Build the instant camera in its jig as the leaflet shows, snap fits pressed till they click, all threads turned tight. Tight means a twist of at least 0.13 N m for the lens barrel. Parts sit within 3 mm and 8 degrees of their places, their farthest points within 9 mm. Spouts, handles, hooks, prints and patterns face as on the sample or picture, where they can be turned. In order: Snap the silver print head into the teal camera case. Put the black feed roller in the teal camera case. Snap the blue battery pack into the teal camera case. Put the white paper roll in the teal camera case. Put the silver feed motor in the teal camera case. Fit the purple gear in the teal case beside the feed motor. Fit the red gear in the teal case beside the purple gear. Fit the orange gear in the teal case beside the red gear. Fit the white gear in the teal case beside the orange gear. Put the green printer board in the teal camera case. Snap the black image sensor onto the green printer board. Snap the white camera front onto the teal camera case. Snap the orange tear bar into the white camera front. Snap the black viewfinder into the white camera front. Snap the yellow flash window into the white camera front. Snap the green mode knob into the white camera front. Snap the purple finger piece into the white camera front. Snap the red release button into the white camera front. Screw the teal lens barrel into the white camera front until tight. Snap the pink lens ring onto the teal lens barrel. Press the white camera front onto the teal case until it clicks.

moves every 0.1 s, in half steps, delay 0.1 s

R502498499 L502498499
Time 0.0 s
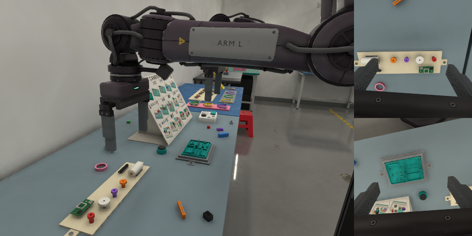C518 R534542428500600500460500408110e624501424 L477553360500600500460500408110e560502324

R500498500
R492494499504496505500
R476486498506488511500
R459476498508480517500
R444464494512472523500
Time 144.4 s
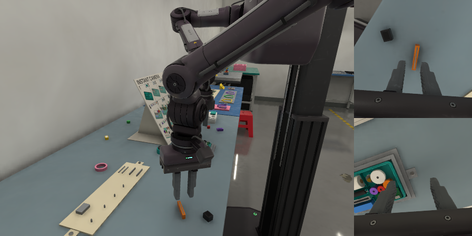C518 R531585472500600500560500580069e511473533 L509590359500600500404500471024e558475324

R514502606500552500532e574532644
R520498606500552500500e599534645
R525496607500552500500e618522630
R529494608502552501500e628506615
R533490605502552501500e642496594
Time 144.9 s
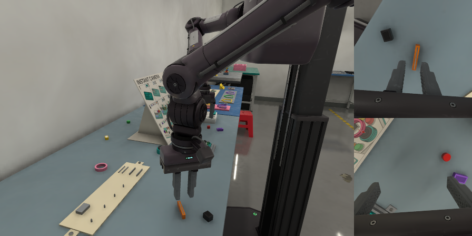C518 R535585498500600499589500545108e532479564 L509590359500600500404500471024e558475324

R536490602500552500500e656484580
R536490604500552500500
R536488604500550500500
R537490600500546500500
R535492592500540500500
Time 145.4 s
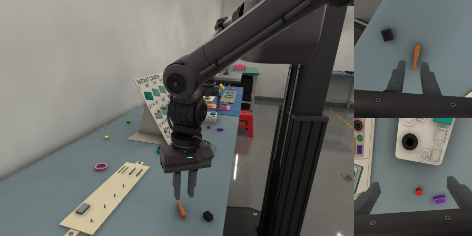C518 R544582527500600500600500498108e575473584 L509590360500600500404500471024e557475324

R529502575502526499500
R519514555502512499500
R510518530
R504518514
R503510503
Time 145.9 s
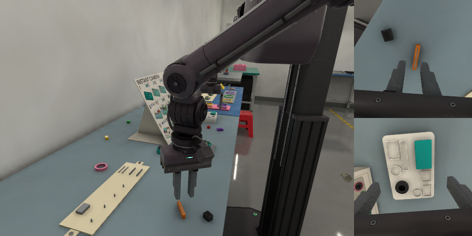C518 R551583545500600500597500477108e597468583 L509590360500600500404500471024e557475324

hold
hold
R502500499
hold
R499510504500502500500
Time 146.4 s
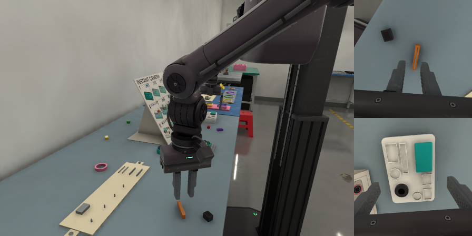C518 R551585545500600500597500477108e596468583 L509590359500600500404500471024e557475324

R500520508
R500532508
R500542506
R501542502
R500534500
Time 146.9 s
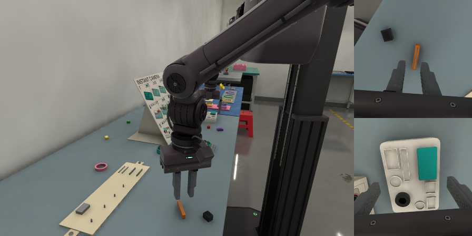C518 R550592547501600500597499476108e590470584 L509590360500600500404500471024e557475324

R504524499
R502514499501502502460
R502506499501502502460
R502500499500500500460
hold
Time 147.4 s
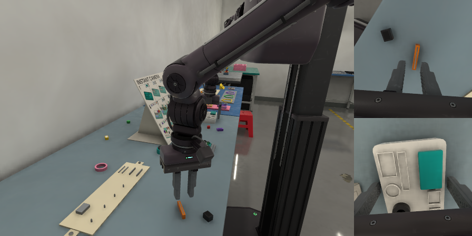C518 R550598547500600500597500475108e585472584 L509590360500600500404500471024e557475324

R500498500500500500460
R502500501500500500490
R502498499500500500490
R502486499500500500490
R501470498
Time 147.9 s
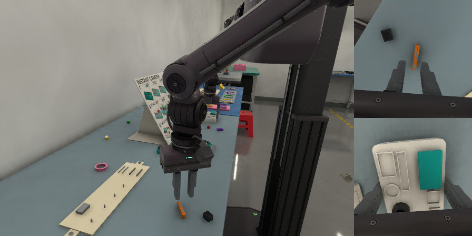C518 R550598547500600500597500476091e585472584 L509590360500600500404500471024e557475324

R499456490500496500500
R496448478500492500500
R488452462500486500500
R483464446500476500500
R479478431500464500500
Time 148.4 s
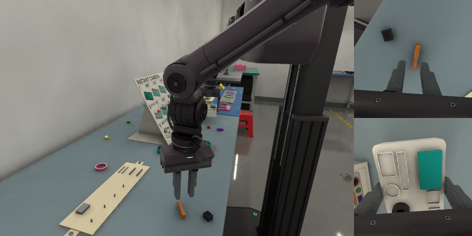C518 R548585538500600500599500487091e588470584 L509590359500600500404500471024e557475324

R476486419500452500500
R471492408500442500500
R471498402500434500500
R470500398500432500500
R470500398498432501500
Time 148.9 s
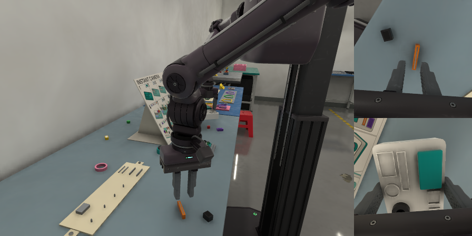C518 R540583516500600500593500536091e563478581 L509590360500600500404500471024e557475324

R471498400498432501500
R471498400500432500500
R470498398500430500500
R471498400500432500500
R469498401498432501500e424508394
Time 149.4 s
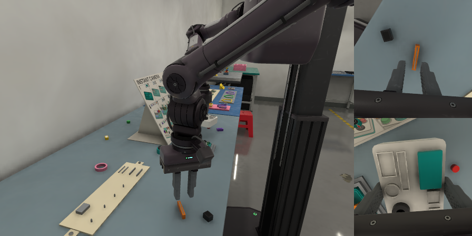C518 R531583485500600501546499589091e525488554 L509590359500600500404500471024e558475324

R471500400498432501500e434502395
R471498400498432501500
R470498403498432501500
R470498403498432501500
R471498402498432501500
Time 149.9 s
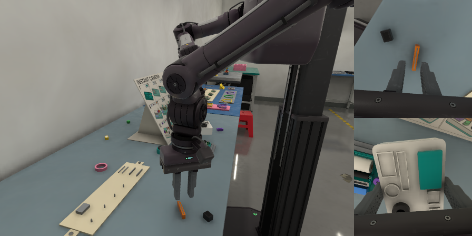C518 R523584460501600500488500599091e513488531 L509590359500600500404500471024e558475324

R471498402499432502500
R470498403499432502500
R471498406500434500500
R472496419500440500500
R472490441498452501500
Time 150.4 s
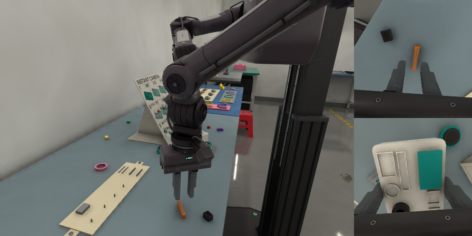C518 R513583431501600501427500568091e509485498 L509590359500600500404500471024e558475324

R473486470498464501500
R477482508498468501500
R482476540498468501500
R485472568500468500500
R487474582500470500500e490458569
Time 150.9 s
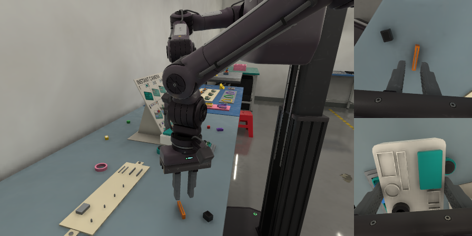C518 R507579433500600500410500543091e508480498 L509590359500600500404500471024e558475324

R491486575500480500500
R495498557500490500500
R497510534
R500516516
R502510506
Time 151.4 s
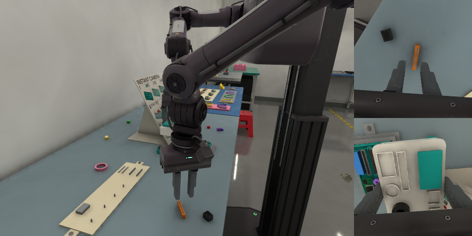C518 R505578448500600500405500531091e507474513 L509590359500600500404500471024e558476324

R501502502
hold
R502498501500498500500
hold
hold
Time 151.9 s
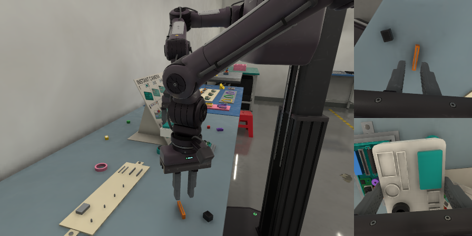C518 R505579448500600500405500530091e507474513 L509590359500600500404500471024e558476324

R512500499
R526502495
R544506488
R561508481
R569508479
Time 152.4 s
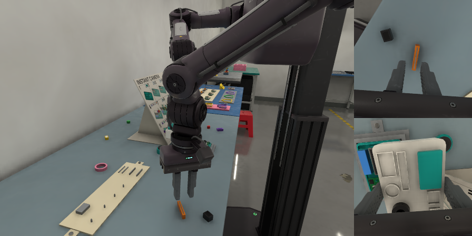C518 R513580445500600500405500530091e507477510 L509590359500600500404500471024e558476324

R566508482
R551514488
R533522493
R516532498
R504540501
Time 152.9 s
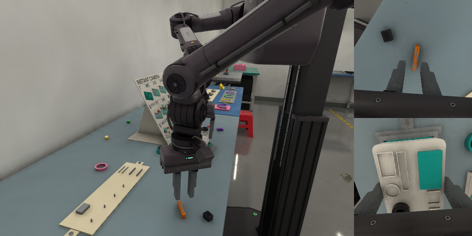C518 R525585442500600500405500530091e508481505 L509590359500600500404500471024e558476324

R502532501
R502520501
R502512501
R502508501
R501506502
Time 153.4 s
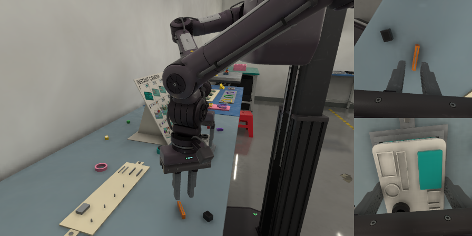C518 R525592442500600500405500530091e509486504 L509590359500600500404500471024e558476324

R501506502
R502506501
R502504501
hold
hold
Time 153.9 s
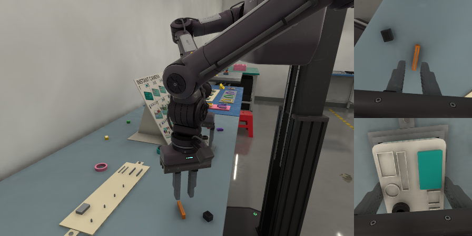C518 R525593442500600500405500530091e509486504 L509590359500600500404500471024e558476324

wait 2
R502512501
R501518502
R501524504
R501530504
R501530502
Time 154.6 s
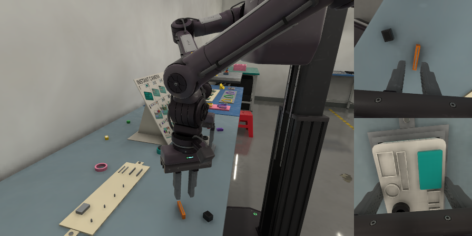C518 R525593442499600500405500530091e509486503 L509590359500600500404500471024e558476324

hold
R498500501500500500500
hold
hold
hold
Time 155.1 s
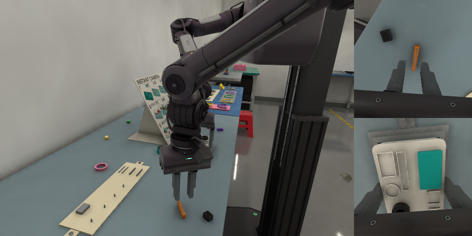C518 R525593442500600500405500530091e509487503 L509590359500600500404500471024e558476324

hold
R500496500
R500494500
hold
hold
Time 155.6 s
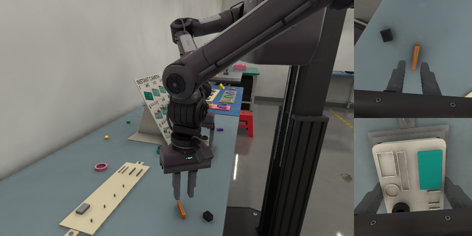C518 R525593442500600501405500530091e509486503 L509590359500600500404500471024e558476324

R500500500
R500504500
R498504501
hold
hold
L496512501500502500500
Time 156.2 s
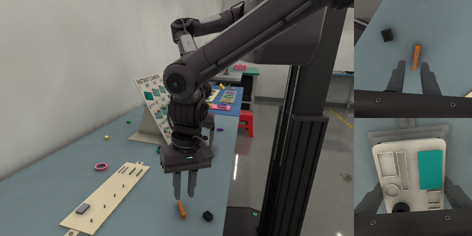C518 R525593442500600500405500530091e509486503 L509590359500600500404500471024e558476324

L494526500500506500500
L495534497500506500500
L498538499500506500500
R500502500 L500530500
R500500500 L501518502
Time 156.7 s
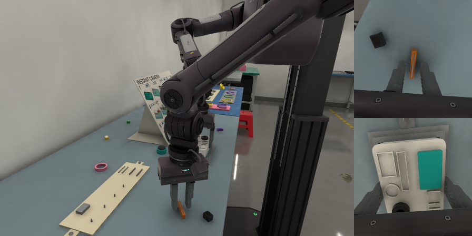C518 R525593442500600500405500530091e509487503 L508599359500600500403500475024e553479326

L501506502
L502500501
R500500500500500500511 L502498501500500500476
hold
hold
hold
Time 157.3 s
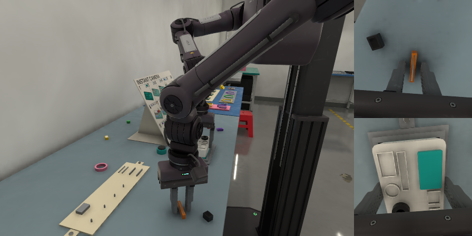C518 R525593442500600500405500530091e509487503 L508600359500600500403500475023e552479326

hold
hold
R503496503 L502496501
R501486504 L502486501
R501472504 L501472504
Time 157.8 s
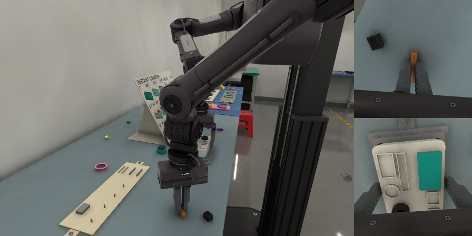C518 R524592441500600500405500530102e509486504 L508599359500600500403500475006e553479326

R503452505 L503456510500502500500
R503440512 L507444517500506500500
R503446532500496500500 L510444530498508501500
R503460557500492500460 L514452544498512501500
R505474581500488500460 L514462558500514500500
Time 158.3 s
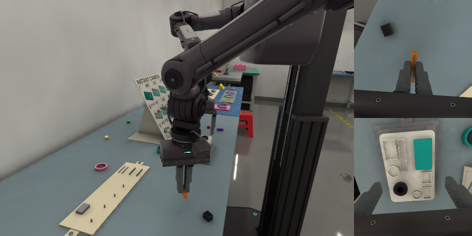C518 R525580446500600500404500528102e507479509 L509587364500600500402500480006e557476325

R506484600500484500460 L517470570500516500500
R506488608500484500500 L520480582500518500500e457502516
R505488611500484500460 L523486591500520500500
R505488611500482500463 L525490599500522500500
R505488611502482499500 L527494600500522500500
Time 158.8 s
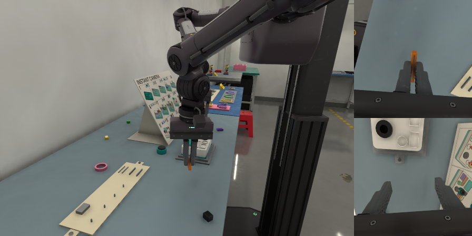C518 R526576474499600500401500514062e511471535 L514580385499600500400499497006e549476328

R507488610502482499500 L528496602502522499500
R506488608500484500500e587492613 L526496603502524499500e414518567
R506490606500484500500e606514616 L526494603500524500500
R507492602500484500500e619522603 L526494603500522500500
R506502583500490500500e600518572 L527494598500520500500
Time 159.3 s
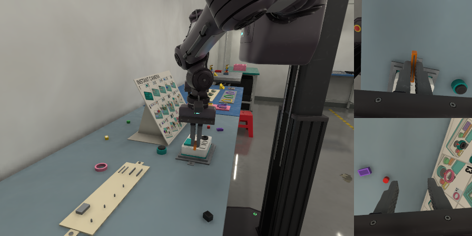C518 R527573504500600500400500497046e533468566 L521579413500600500402500519006e527482343

R504512561502494499500e569512539 L525498591500518500500e432506599
R503518534502498499500 L517508570500512500500e449502586
R501518512 L511518549e471510560
R501510502 L509520527
L506516507
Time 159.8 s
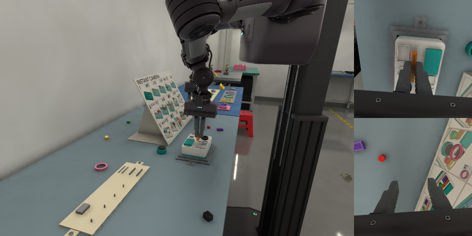C518 R528576516500600500400500493046e550471577 L525582434500600500405500530006e511485366

L504510499
hold
R501500498
hold
hold
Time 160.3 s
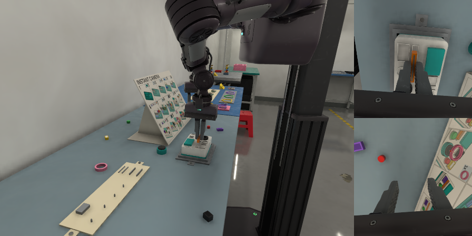C518 R528576516500600500400500494046e550471577 L526583434500600500405500530006e511487367

hold
hold
R503498495 L501500496
hold
R501498498
L502498499
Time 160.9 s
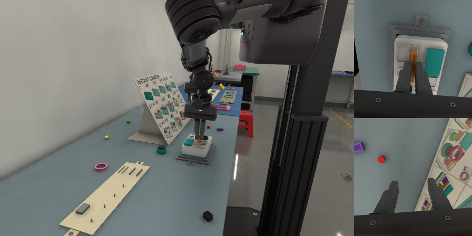C518 R527576515500600500400500494046e549471576 L525584434500600500405500530006e511487367

hold
L501502498
L498510492
L498512492
L501510498
L504508501
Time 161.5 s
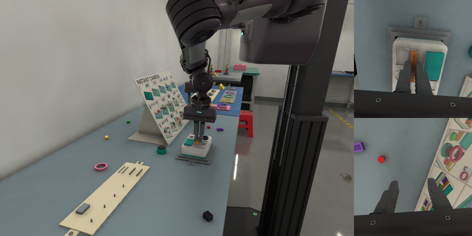C518 R527576515500600500400500494046e549471576 L525586433500600500405500530006e512488366

L503508503
L503508503
L502506499
L501504498
hold
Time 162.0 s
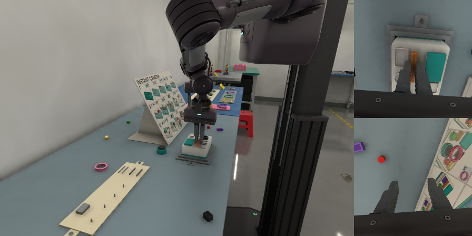C518 R527576515500600500400500494046e549471576 L525587434500600500405500530006e512489367

hold
L501508498
L501514498
L501520498
L501526498
hold
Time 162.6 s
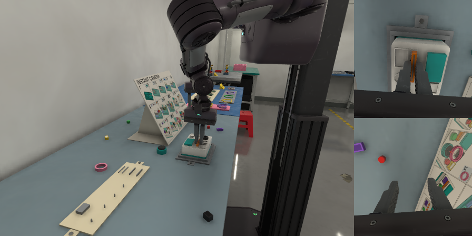C518 R528576515500600500400500494046e549471576 L525588434500600500405500530006e512489367

hold
L501516498
L501506498
L501500498
L501494498
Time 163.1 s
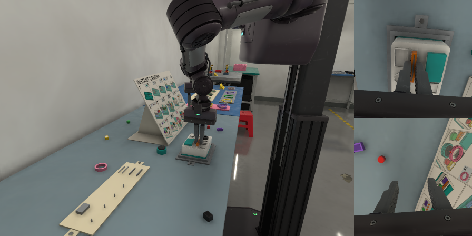C518 R527577515500600500400500494046e549472576 L525588434500600500405500530006e512490367

hold
L504494499
hold
hold
hold
L502500499
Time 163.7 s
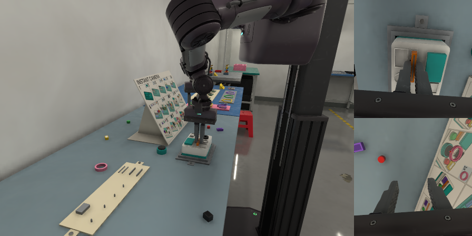C518 R527576515500600500400500494046e549471576 L525587434500600500405500530006e512489367

L502504499500500500510
L502502499500500500507
hold
L501500498
L501498498
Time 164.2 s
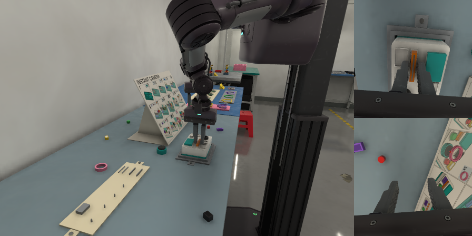C518 R527576515500600500400500494046e549471576 L525588434500600500405500530013e512490367

L501488498
L501476496
L502464485500498500500
L502460470500494500518
L500472448500488500500
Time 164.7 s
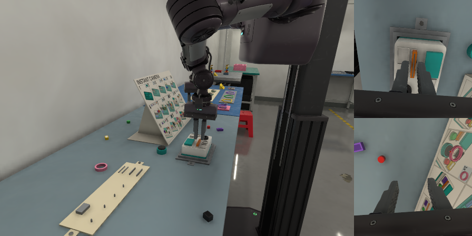C518 R527576515500600500400500494046e549471576 L525582432500600500404500529013e512487365

L499486428500480500500e537474424
L501496411500474500500e556476408
L500502401500470500500e574480405
L501504396500466500500e588478406
L501504396500466500500
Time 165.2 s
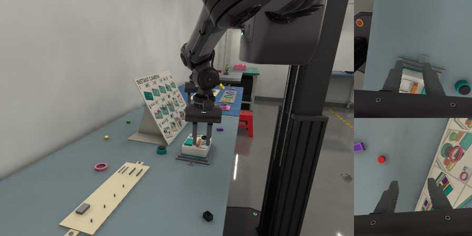C518 R527576515500600500400500494046e549472576 L525579409500600500400500506031e525481344

L499506397500466500500
L501506396500466500500
L499504397500466500500
L499504397498466501500
L500504399498466501500
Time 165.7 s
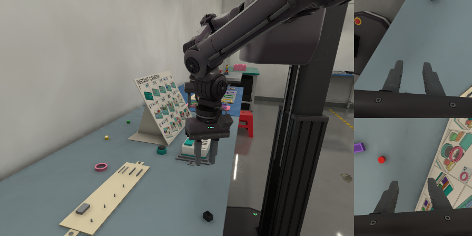C518 R528576515500600500400500494046e549471576 L524581381500600500404500473031e554475325

L500504401500468500500
L500508409500472500500
L499516421500476500500
L499526442500486500500
L500532463498494501500
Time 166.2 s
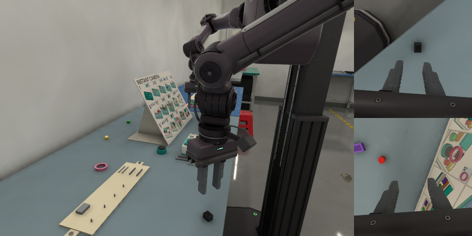C518 R528576515500600500400500494046e549471576 L524585355500600501414501449031e574471321

L500528484
L501520496
hold
hold
L502498501
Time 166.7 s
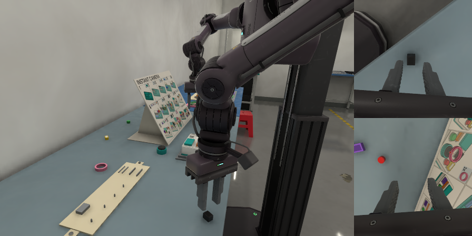C518 R527576515500600500400500494046e549471576 L524590352500600500415500448031e572472322

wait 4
L503498503
hold
hold
hold
L501512504501496502500
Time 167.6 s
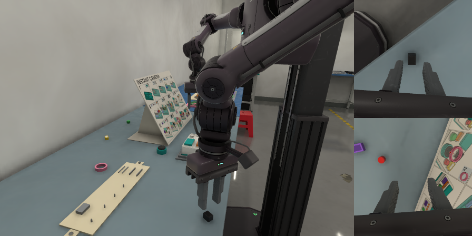C518 R527576515500600500400500494046e549471576 L524590353500600500415500448031e572472322

L502526508501492502500
L502536506500492500500
L501538504500492500500
L502530501
L502518501500498500500
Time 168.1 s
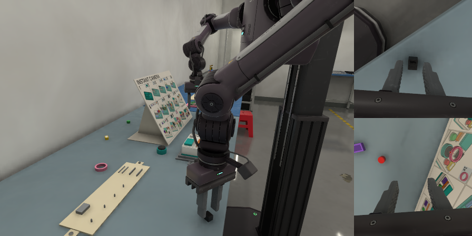C518 R527576515500600500400500494046e549471576 L524598354500600500418500443031e566475322

hold
hold
L500498500500500500468
hold
hold
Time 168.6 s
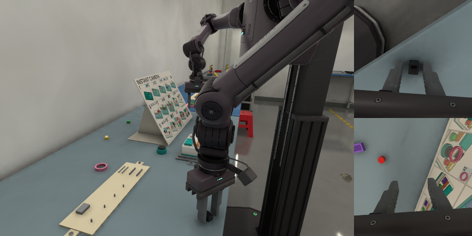C518 R527576515500600500400500494046e549471576 L524600354500600500418500442031e565475323

hold
hold
hold
L502496501
L502486501
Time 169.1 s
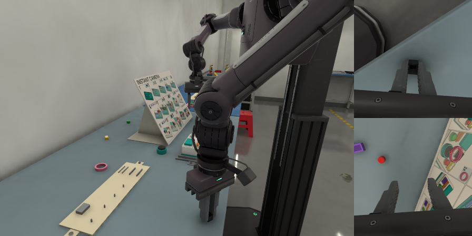C518 R527576515500600500400500494046e549471576 L524599354500600500418500442014e565475323

L501470502
L501454510501504502500
L503444518500506500500
L502444531500510500500
L499452544500514500500
